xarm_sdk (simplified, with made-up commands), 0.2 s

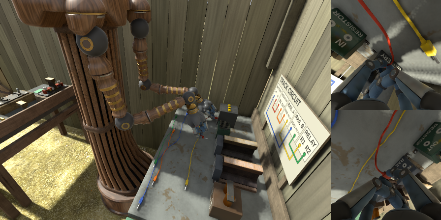R 610 7 115, 42 -8 -91, 89 -17 42, 0, tips 0 35 114, 14 0 179, 0 -8 139, -15 0 179. L 686 345 59, 71 -1 -70, -70 1 -71, 0, tips 0 -35 115, 9 2 178, 0 7 139, -11 3 179. Base. Camera 594 -861 860, -22 80 -55, 96 29 4
right.set_servo_cartesian([609.8, 6.7, 115.2, 154.9, 0.1, 79.3])
right.set_gripper_position(0)
right.move_thumb(0.0, 34.6, 114.4)
right.move_index(14.0, 0.3, 178.8)
right.move_middle(0.3, -7.8, 139.1)
right.move_ring(-14.9, -0.1, 179.0)
left.set_servo_cartesian([686.4, 345.1, 59.3, -134.6, 0.0, -90.6])
left.set_gripper_position(0)
left.move_thumb(0.0, -35.2, 114.7)
left.move_index(9.2, 1.7, 178.0)
left.move_middle(0.0, 7.2, 139.4)
left.move_ring(-11.2, 3.4, 178.7)
base.move(0.0, 0.0, 0.0)

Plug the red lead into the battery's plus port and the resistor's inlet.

right.set_servo_cartesian([610.1, 6.7, 115.0, 155.0, 0.1, 79.3])
right.move_thumb(0.0, 34.1, 119.9)
right.move_index(4.5, 0.1, 173.4)
right.move_middle(0.0, -14.4, 128.9)
right.move_ring(-5.9, 0.1, 174.3)
left.set_servo_cartesian([682.2, 343.7, 56.1, -134.2, -0.2, -90.6])
left.move_thumb(0.0, -34.1, 119.7)
left.move_index(-3.2, -6.0, 171.0)
left.move_middle(-0.6, 15.1, 126.7)
left.move_ring(0.1, -7.4, 173.3)
base.move(0.4, 0.0, 0.0)
